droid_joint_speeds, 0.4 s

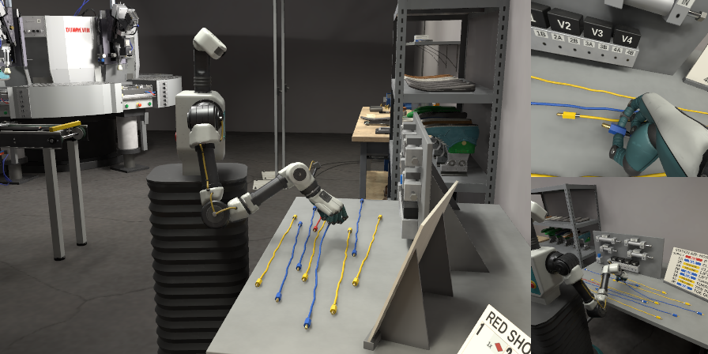R joints 3 19 121 12 -83 49, 458 -291 62, 15 33 -93, 85 -53 -5, 2, tips 18 34 106, 19 57 107, 6 45 62, -10 43 56, -22 42 50. Torso joints 373. Base. Camera 203 -2121 651, 1 97 -22, 100 -2 -1

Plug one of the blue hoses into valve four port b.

[0.34, -0.37, 0.02, -0.69, -0.59, 0.25, 1.00, 0.002, 0.019, -0.014, 0.003, -0.013, -0.011, 0.000, 0.000, 0.000, 0.000, 0.000, 0.000, 0.000, 0.000, 0.000, 0.000, 0.000, 0.000, 0.000]
